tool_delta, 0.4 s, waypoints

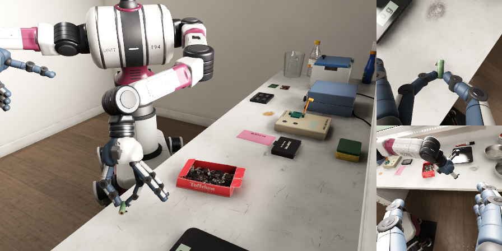R -409 199 699, 82 54 -20, -33 16 -93, 126, tips 0 -75 145, 23 74 147, 0 74 147, -23 74 147. L -163 439 546, 2 90 -44, -100 2 0, 8, tips 0 16 145, 23 -97 134, 0 -10 146, -23 -96 134. Camera 493, -1 42 91, 100 3 0

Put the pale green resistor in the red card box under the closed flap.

R499501501500500500500 L511479446497503531492t500497499i500500500m500504498r500505503
